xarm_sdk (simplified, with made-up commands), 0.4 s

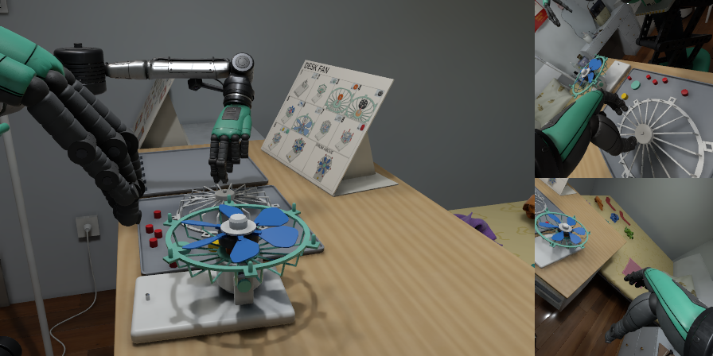R 419 -239 321, 0 0 -100, 91 42 0, 96, tips 15 -12 123, 21 106 124, 4 106 125, -13 107 122, -28 104 102. L 470 446 105, 0 -4 -100, 17 98 -4, 51, tips 15 -14 124, 23 -80 125, 7 -80 125, -10 -40 66, -21 -39 60. Base. Camera 574 -510 442, -2 94 -34, 100 2 -1
right.set_servo_cartesian([419.5, -239.1, 321.3, -179.9, 0.1, 114.5])
right.set_gripper_position(850)
right.move_thumb(15.0, -12.1, 123.1)
right.move_index(21.1, 105.7, 124.2)
right.move_middle(4.0, 106.3, 125.3)
right.move_ring(-12.5, 106.7, 121.6)
right.move_little(-28.1, 104.4, 102.2)
left.set_servo_cartesian([469.8, 445.7, 104.9, -178.0, 0.2, 170.3])
left.set_gripper_position(454)
left.move_thumb(15.1, -13.9, 124.0)
left.move_index(23.4, -80.0, 125.2)
left.move_middle(6.6, -80.3, 125.3)
left.move_ring(-9.7, -40.0, 65.9)
left.move_little(-21.5, -39.0, 59.9)
base.move(0.0, 0.0, 0.0)

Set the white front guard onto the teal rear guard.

right.set_servo_cartesian([419.6, -239.3, 321.7, -180.0, 0.1, 114.6])
right.move_thumb(14.9, -12.0, 123.1)
right.move_index(21.1, 105.6, 124.3)
right.move_ring(-12.6, 106.7, 121.6)
left.set_servo_cartesian([464.7, 461.0, 98.6, -179.9, -0.2, 167.3])
left.set_gripper_position(462)
left.move_thumb(15.2, -13.1, 124.0)
left.move_index(23.4, -80.7, 125.2)
left.move_middle(6.6, -80.6, 125.4)
left.move_ring(-9.8, -40.1, 66.0)
left.move_little(-21.3, -39.0, 60.1)
